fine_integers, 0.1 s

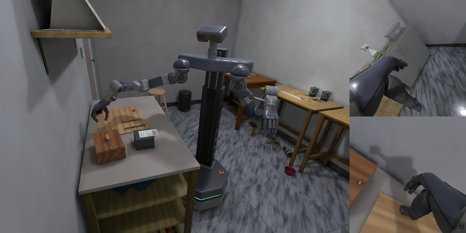R 590 -530 113, 1 -1 -100, 73 -69 2, 38, tips 14 20 124, 24 73 125, 6 73 125, -10 40 66, -21 39 59. L 341 419 172, 20 4 -98, -96 -17 -20, 96, tips 15 12 123, 21 -106 124, 4 -106 125, -13 -107 122, -28 -104 102. Base. Camera 1359 373 680, -81 -39 -44, -45 89 3
59029,-53021,11272,28712,12364,48,3756,1446,2048,12408,2413,7298,12500,601,7309,12523,-988,4027,6583,-2113,3940,5946,34070,41879,17201,-22799,19162,-1962,9600,1505,1200,12308,2110,-10568,12423,401,-10622,12529,-1254,-10690,12154,-2814,-10438,10222,0,0,0

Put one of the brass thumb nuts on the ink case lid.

55230,-58180,10385,28981,11737,31,3760,1459,2038,12410,2410,7305,12498,598,7316,12519,-995,4041,6542,-2081,3943,5968,34092,41889,17201,-22799,19164,-1957,9600,1505,1200,12308,2110,-10568,12423,401,-10622,12529,-1254,-10690,12154,-2814,-10438,10222,1,6,-1
